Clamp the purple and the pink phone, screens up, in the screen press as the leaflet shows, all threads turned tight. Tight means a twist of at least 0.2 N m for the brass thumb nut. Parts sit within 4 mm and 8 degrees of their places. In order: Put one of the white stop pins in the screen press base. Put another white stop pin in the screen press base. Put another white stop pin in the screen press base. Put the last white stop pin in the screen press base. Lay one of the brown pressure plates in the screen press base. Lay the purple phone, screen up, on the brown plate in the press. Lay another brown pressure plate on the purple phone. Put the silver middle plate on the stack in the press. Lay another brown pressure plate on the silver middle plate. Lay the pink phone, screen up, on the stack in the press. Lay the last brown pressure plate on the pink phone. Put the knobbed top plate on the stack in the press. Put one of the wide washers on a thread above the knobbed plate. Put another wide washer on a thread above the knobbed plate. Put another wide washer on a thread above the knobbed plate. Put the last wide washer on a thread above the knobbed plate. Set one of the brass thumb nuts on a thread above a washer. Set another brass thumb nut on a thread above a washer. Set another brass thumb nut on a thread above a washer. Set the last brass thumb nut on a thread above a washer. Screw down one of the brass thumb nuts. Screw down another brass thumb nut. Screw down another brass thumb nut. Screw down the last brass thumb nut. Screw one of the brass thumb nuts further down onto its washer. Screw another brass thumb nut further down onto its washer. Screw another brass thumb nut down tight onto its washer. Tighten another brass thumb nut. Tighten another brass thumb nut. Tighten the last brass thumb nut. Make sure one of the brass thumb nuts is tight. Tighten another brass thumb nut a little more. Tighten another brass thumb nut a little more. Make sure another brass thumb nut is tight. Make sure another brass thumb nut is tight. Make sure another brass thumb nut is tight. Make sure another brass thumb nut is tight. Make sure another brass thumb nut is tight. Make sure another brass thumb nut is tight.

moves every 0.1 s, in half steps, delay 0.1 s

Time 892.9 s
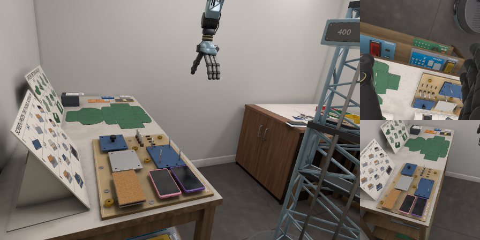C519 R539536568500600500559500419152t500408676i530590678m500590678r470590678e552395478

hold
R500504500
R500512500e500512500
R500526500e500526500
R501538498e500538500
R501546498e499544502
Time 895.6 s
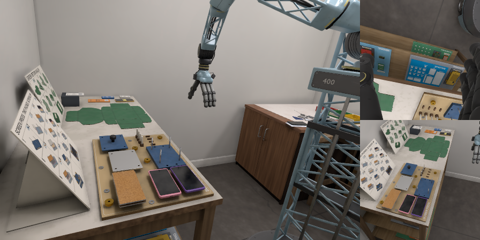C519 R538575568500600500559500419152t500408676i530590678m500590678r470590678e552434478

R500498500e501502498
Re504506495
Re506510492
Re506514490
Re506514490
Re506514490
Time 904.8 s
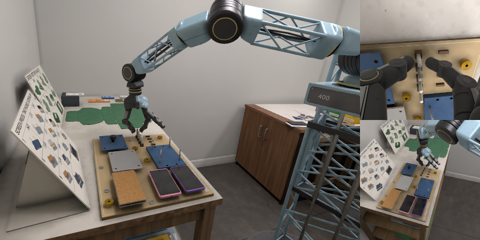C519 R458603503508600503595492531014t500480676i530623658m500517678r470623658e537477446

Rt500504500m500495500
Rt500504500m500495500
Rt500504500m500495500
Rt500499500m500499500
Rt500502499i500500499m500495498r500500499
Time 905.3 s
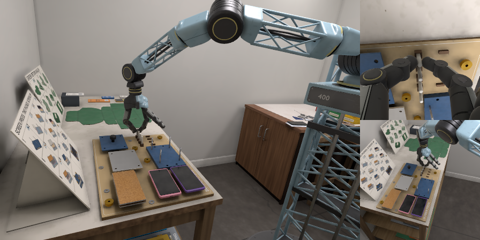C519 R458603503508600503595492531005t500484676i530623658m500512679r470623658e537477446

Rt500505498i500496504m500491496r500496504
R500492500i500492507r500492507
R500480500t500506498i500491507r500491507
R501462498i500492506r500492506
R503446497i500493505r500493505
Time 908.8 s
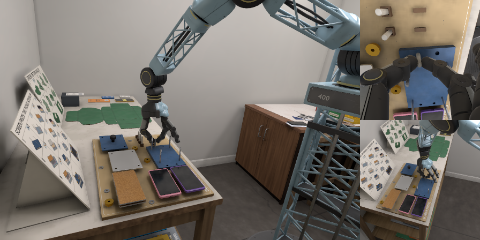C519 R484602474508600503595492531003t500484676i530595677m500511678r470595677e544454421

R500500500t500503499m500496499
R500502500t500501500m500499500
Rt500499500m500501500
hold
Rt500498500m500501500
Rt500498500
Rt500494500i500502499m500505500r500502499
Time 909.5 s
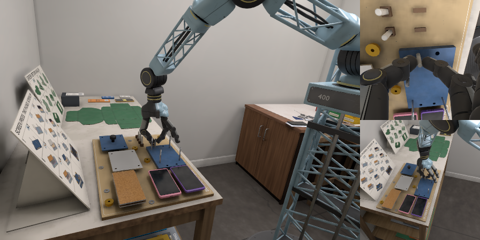C519 R484603474508600503595492531006t500483676i530595677m500513678r470595677e544454421

Rt500494500i500516492m500507500r500516491
Ri500522487r500522487
Rt500498500i500520487m500504500r500523485
R500498500i500511491r500515489
R500484500i500509493r500509493
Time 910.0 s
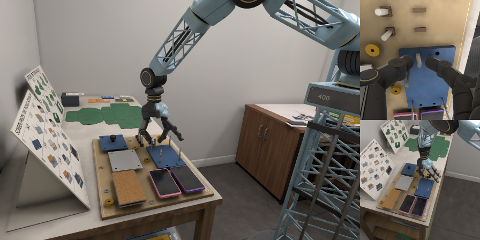C519 R484603474508600503595492531019t500477676i530613667m500520678r470617663e544454421

R500464500i500507494r500505496
R490452505r500503497
R475456510i500506495
R456476518i500505495r500501499
R441500523
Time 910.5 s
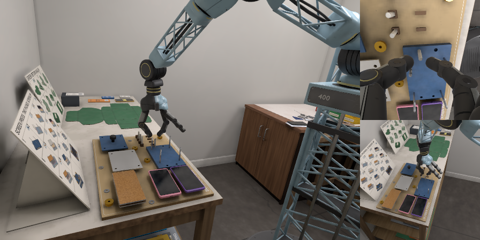C519 R481594475508600503595492531020t500477676i530621660m500520678r470623658e546450421

R442512524
R451514521
R471508512
R489504504
hold
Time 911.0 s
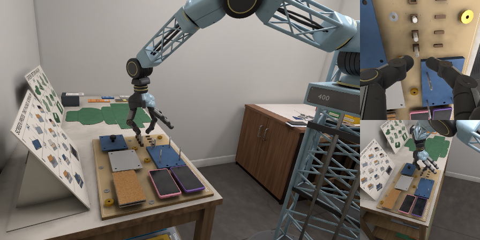C519 R468595481509600503595491531020t500477676i530624657m500520678r470625657e541460427

hold
R499518502
R497536500
R497540500
R499530502
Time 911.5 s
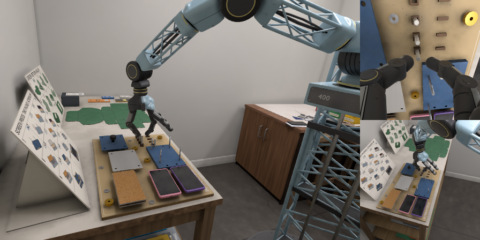C519 R467600481508600503595491531020t500477676i530624657m500520678r470625657e540464428

R502516501
hold
hold
hold
Rt500504500m500496500
Rt500505500m500494500
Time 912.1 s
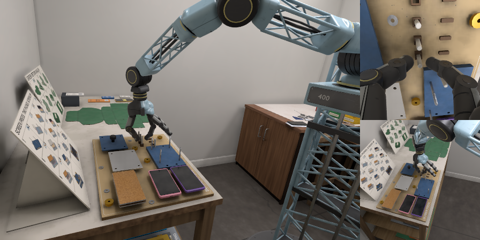C519 R467603481508600503595492531020t500477676i530624657m500520678r470624657e540466428

Rt500505500
Rt500505500m500494500
Rt500505500m500494500
Rt500505500m500494500
Rt500502500m500499500
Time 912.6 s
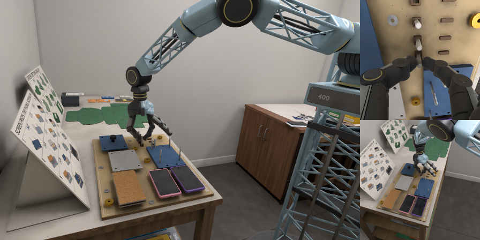C519 R467604481508600503595492531005t500484676i530624657m500512679r470624657e540466428

Rt500502499i500499501m500495498r500499501
Rt500505497i500497503m500490495r500493506
Ri500493506
R501492498t500506498i500492506m500490496r500492506
R501476498i500492506r500492506
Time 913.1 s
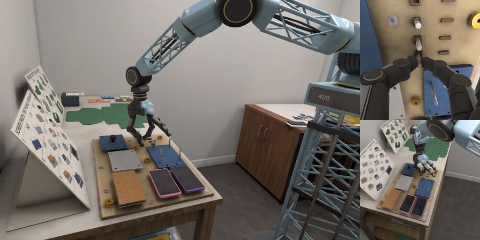C519 R467603481508600503595492531003t500485676i530619662m500511678r470618663e540465428

R504458495i500492506r500492506
R509442489t500506498i500492505r500492505
R521436478i500492505r500492505
R537438466i500492505r500492505
R553450450i500493504r500492505
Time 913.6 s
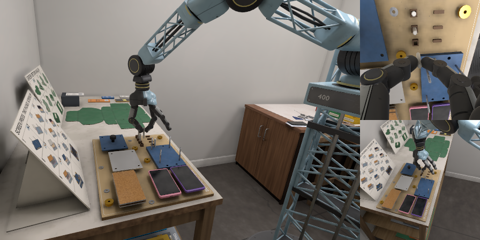C519 R472589476507600503595492531003t500485676i530607669m500511678r470606671e545452422

R563460438i500493504r500492505
R570476431i500493504r500494503
R572498428
R575516425i500494503
R576526423r500498501
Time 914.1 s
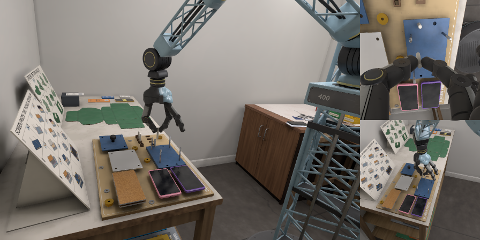C519 R490585458507600503595492531003t500485676i530598675m500511678r470598675e555436409

R576528426
R571526429
R558524442
R542526460
R525532477
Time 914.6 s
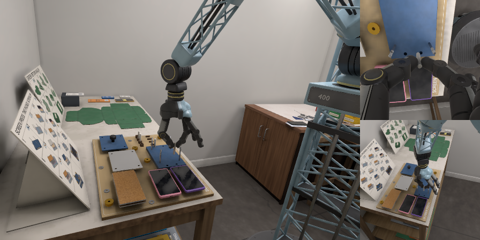C519 R507592442507600503595492531003t500485676i530595676m500511678r470596676e561432399

R509538489
R503530497
R501516498
R500502500
hold
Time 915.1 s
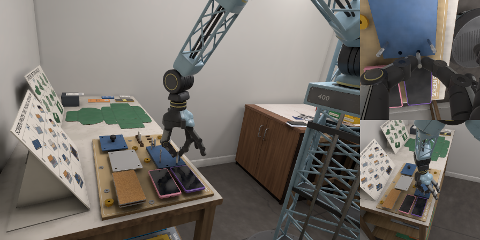C519 R509598440508600503595491531003t500485676i530595676m500511678r470596676e558436399

hold
hold
R502504501
R500506503
R500508503
R502508501
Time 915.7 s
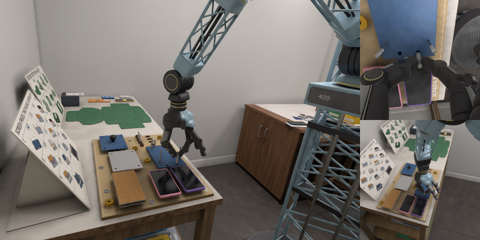C519 R509599441508600503595492531003t500485676i530595676m500511678r470596676e558436399

R502508501
R500510500
R500512500
R500512500
hold
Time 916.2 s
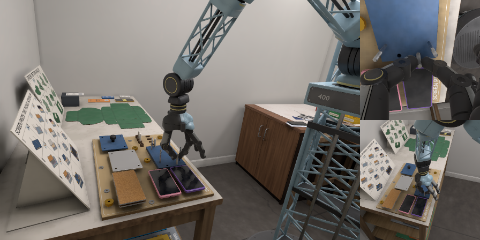C519 R509602441508600503595492531003t500485676i530595676m500511678r470596676e557438399

hold
hold
R500500500t500503499m500495498
R500502500t500501500m500499500
Rt500499500m500501500
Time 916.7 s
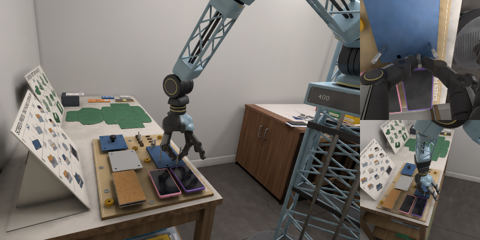C519 R509603441508600503595492531004t500485676i530595676m500512678r470596676e556439400

Rt500499500
Rt500498500m500501500
hold
Rt500494500i500502499m500505500r500502499
Rt500493500i500514493m500508500r500515492
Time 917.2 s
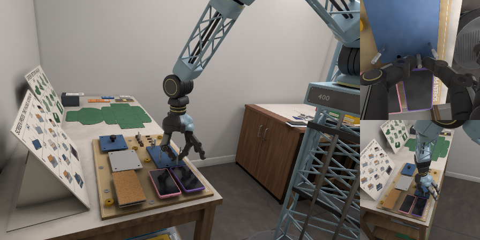C519 R509603441508600503595492531007t500483676i530595676m500513679r470596676e556439400

Rt500495500i500520489r500517490
Rr500516490
R500498500i500515489r500512491
R500482500i500511491r500512490
R500464500i500509493r500510492
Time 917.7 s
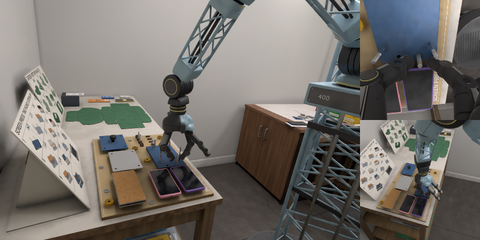C519 R509601441508600503595492531020t500477676i530619661m500521679r470618663e557438399

R499450504i500505496
R494444510500498500500
R478456526500490500500
R461472546500482500500i500501499
R444488565500478497500
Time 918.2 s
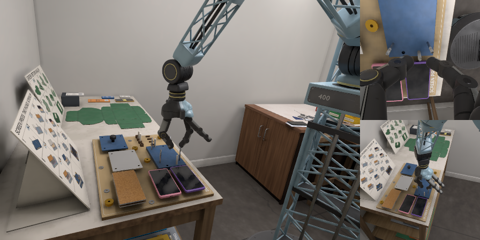C519 R504590446507600503592492538021t500477676i530623659m500521679r470625657e560431402

R432494579501472498500
R429496584500470500500
R430496585499470502500
R430502585499470502500
R429510584502470501500
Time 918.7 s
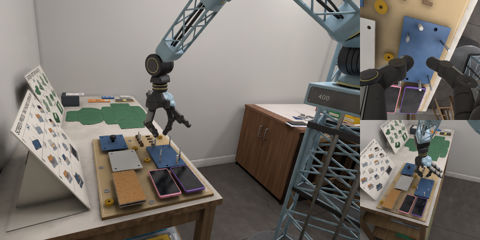C519 R486589468507600505578491561021t500477676i530623659m500521679r470624657e550440418

R429514584502470501500
R430520582500470503500
R434522580499472502500
R435522576499472502500
R448518561500478503500
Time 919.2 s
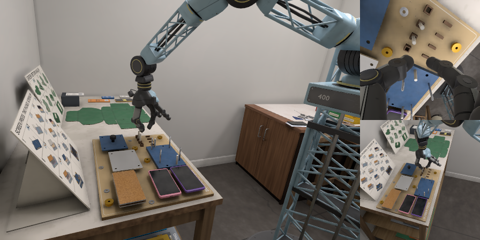C519 R467594490506600507559491580021t500477676i530623659m500521679r470624657e542456437

R464512543500484503500
R480506520
R495502506500498503500
hold
hold
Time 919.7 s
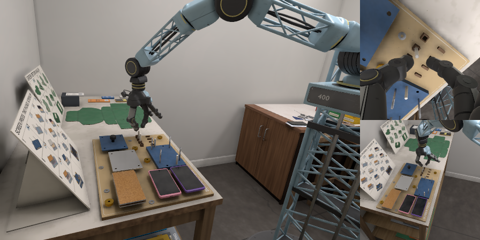C519 R462596496505600507553492585021t500477676i530623659m500521679r470624657e541461442

R497518497
R497536495
R498540496
R500530497
R500516500
